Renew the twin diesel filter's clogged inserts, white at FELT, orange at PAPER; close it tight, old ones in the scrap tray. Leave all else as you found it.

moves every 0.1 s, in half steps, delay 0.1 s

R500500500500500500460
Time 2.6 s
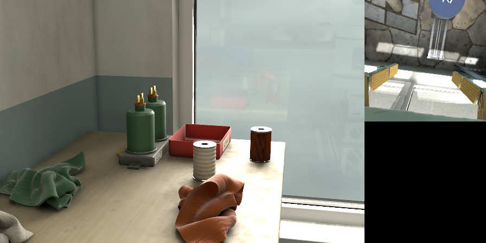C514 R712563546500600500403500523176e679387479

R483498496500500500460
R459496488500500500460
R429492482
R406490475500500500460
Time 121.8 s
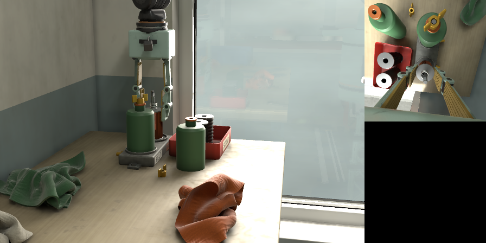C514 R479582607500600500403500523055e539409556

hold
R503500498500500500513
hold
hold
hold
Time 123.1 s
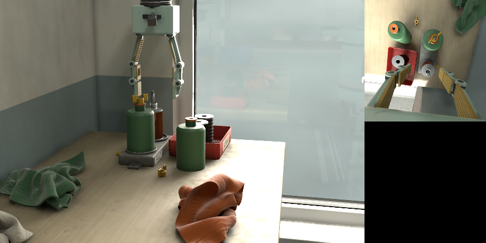C514 R483563601499600500403499523100e546393548

R552456414
R555468415
R553494416
R549526421495500496500
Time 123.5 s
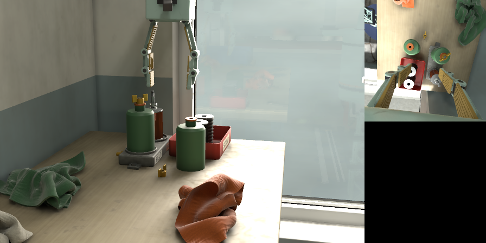C514 R494554584498600501403498523100e554377537

R543552427
R539564435
R532554446
R523538462
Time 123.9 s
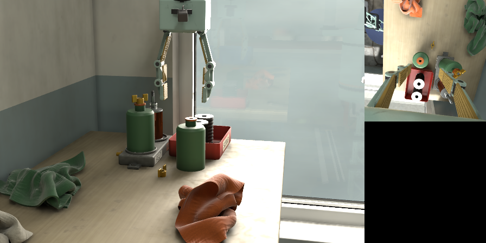C514 R503562569499600500403499524100e552376532

R515520479
hold
hold
hold
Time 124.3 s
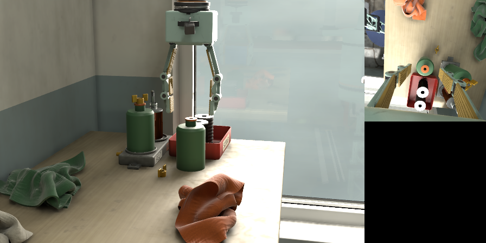C514 R507568563499600500403499523100e550378532

hold
R500522500
R500546500
R500570500
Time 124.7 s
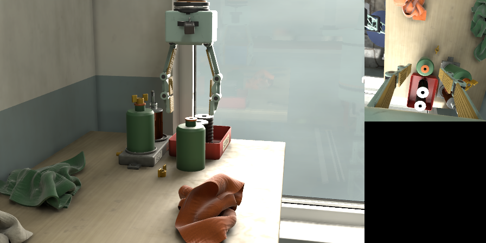C514 R507569563500600499403500523099e549379533

R500572500
R500558500
R498540501
R500518500
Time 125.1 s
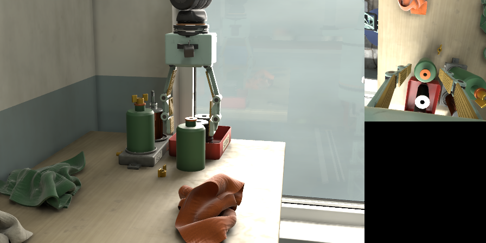C514 R507583563500600499403501523100e542389538

hold
hold
hold
R500500500500500500460
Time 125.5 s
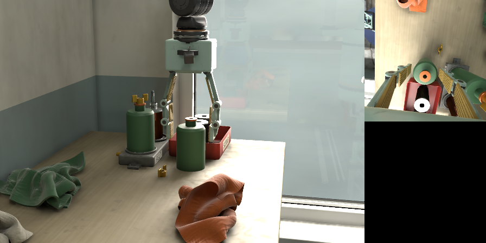C514 R507585563500600499403500523100e541390539

R500500500500500500460
R500500500500500500460
R500500500500500500460
R500500500500500500460
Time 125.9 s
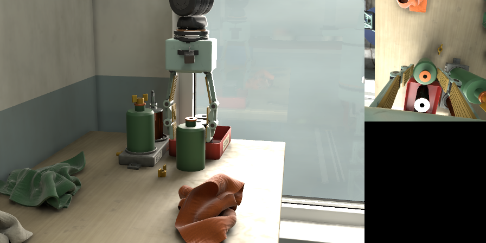C514 R507585563500600499403500523077e541390539

R500500500500500500490
R500496500500500500490
R500474500500500500490
R498446501
